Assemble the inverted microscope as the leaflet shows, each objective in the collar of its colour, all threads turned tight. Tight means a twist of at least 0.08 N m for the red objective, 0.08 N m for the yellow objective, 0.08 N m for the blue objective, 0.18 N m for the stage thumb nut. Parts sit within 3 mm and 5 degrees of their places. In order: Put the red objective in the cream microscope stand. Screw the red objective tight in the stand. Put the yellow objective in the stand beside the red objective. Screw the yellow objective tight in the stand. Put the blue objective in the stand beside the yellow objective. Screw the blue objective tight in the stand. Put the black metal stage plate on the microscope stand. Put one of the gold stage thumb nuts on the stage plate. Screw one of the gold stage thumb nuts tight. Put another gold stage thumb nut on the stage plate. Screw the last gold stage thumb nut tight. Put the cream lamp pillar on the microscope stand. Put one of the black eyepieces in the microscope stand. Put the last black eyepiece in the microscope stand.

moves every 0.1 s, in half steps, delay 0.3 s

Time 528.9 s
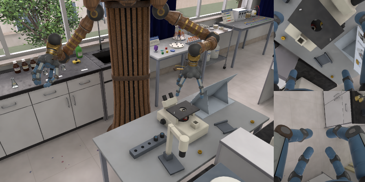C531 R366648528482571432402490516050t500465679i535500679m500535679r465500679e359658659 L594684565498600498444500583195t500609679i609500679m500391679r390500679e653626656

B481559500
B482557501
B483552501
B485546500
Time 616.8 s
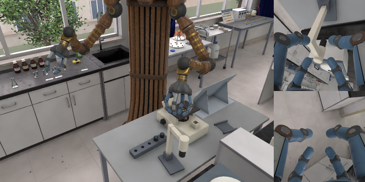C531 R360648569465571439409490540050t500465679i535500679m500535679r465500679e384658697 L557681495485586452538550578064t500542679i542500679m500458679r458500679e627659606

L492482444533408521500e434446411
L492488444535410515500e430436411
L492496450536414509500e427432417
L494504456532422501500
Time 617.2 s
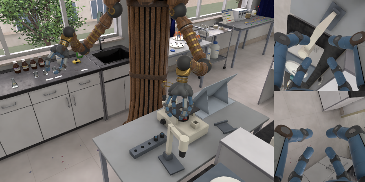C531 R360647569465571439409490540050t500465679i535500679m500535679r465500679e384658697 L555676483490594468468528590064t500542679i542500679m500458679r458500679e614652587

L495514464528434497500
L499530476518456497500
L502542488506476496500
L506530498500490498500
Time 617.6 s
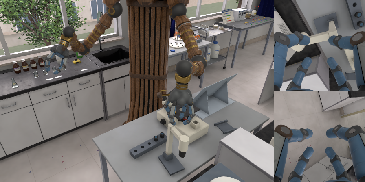C531 R360648569465571439409490540050t500465679i535500679m500535679r465500679e384658697 L553676472497600491417502555064t500542679i542500679m500458679r458500679e598637569

hold
hold
hold
L502516500t500498500i497500500m500502500r502500500
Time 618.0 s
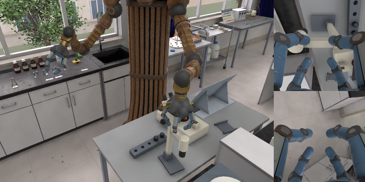C531 R360648569465571439409490540050t500465679i535500679m500535679r465500679e384658697 L553683469500600501406499535064t500542679i542500679m500458679r458500679e590633565

L502532500t500495499i493500498m500507498r507500498
L502540500t500498500i498500500m500502500r502500500
L504538500t500496499i494500498m500507498r507500498
L504536502498500498500t500501501i502500501m500498501r498500501
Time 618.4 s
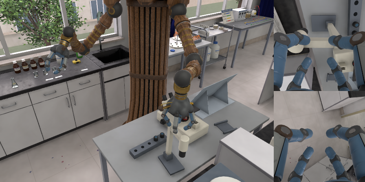C531 R360647569465571439409490540050t500465679i535500679m500535679r465500679e384658697 L553684469500600500406500535064t500542679i542500679m500458679r458500679e590633565

L504532502t500499501i500500501m500501501r501500501
L502520502t500494501i495500501m500505501r505500501e498496498
Lt500488500i489500500m500511500r511500500
L504498502t500487500i488500500m500512500r512500500
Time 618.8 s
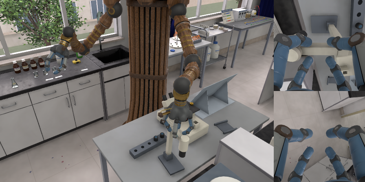C531 R360647569465571439409490540050t500465679i535500679m500535679r465500679e384658697 L553693468500600500406500535054t500538678i537500678m500464678r464500678e589635566

Lt500487500i488500500m500512500r512500500
Lt500500499i498500500m500499499r499500499
Lt500492495i491499495m501512494r511502494
Lt500485490i481499488m502523486r522502486
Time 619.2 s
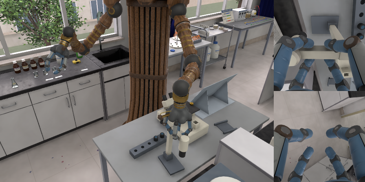C531 R360647569465571439409490540050t500465679i535500679m500535679r465500679e384658697 L553696468501600499406501535037t500527680i528500679m500471680r471499680e590636566

Lt500479488i474499484m502530483r530502483
Li477497486m504526485r527504485
Li481493489m508523487r523508487
Li483491490m509522487r522511487
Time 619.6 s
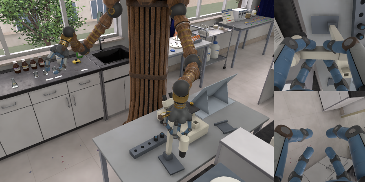C531 R360648569465571439409490540050t500465679i535500679m500535679r465500679e384658697 L553696468501600499406501535032t500526679i524502677m497474678r474498678e590636566

Lm510522487
Li483490490r522513487
L502480502
L502454502t499480489i483489490m512522487r522514487
L502432502t499480489i483488490r522515487
L502420504t499480489m512522487r522517487
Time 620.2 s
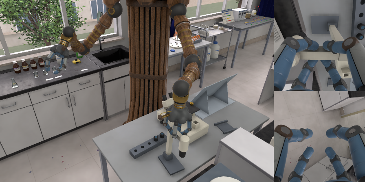C531 R360647569465571439409490540050t500465679i535500679m500535679r465500679e384658697 L553696468501600499406501535027t500525678i520505675m495477676r478495676e590636567

L509422516502514500500t499481489i482487489m512522487
L519430537502538500500t499481489i482486489m513522487r521519487
L530446557502562500500e553508516
L539458574502578500500t499481489i482485489m513522487r521520487e567516527
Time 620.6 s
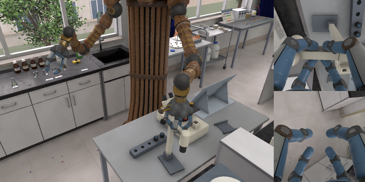C531 R360647569465571439409490540050t500465679i535500679m500535679r465500679e384658697 L553682468500600499407501536027t500525678i521505676m495477677r478494676e592633565

L545466584504588500500e573516533
L545468586504592500500t499480489i482483489m514522487e587498532
L545468586504592500500e601478530
L543466584504592500500t499480489i482482489m515522487e613456527
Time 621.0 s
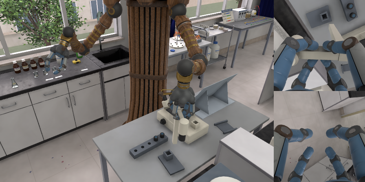C531 R360648569465571439409490540050t500465679i535500679m500535679r465500679e384659697 L558673479500600498429501570027t500525678i521505676m496477677r478495676e602636569

L543466584504592502500t499480489m516522486e623430525
L545466586506590502500t499480489i481482488m516523486e629404527
L545466586506590502500t499480489e623386531
L543468586504588502500t498480489m517523486e611378534
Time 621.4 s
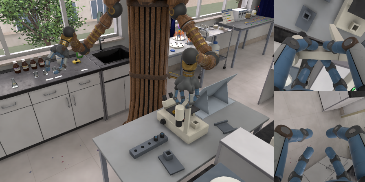C531 R361647569465571439409490540050t500465679i535500679m500535679r465500679e384659697 L568665499501600498499502600028t500524678i521504676m496477677r478495676e631630579

L543472586504588502500t498480489e588406542
L542474588506592502500t498480488e568448551
L542480588504594504500t498480488m518523485e554478558
L542488588504594504500t498480488e553486566
